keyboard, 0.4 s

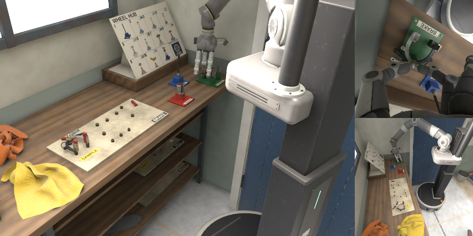R 157 700 1578, 0 100 0, -20 0 -98, 16, tips 0 -21 158, 30 124 157, 0 18 160, -30 124 157. Base. Camera 768, 1 54 84, 100 -2 0

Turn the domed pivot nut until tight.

> f5 q6 x10 thumb 0 1 0 middle 0 -8 0
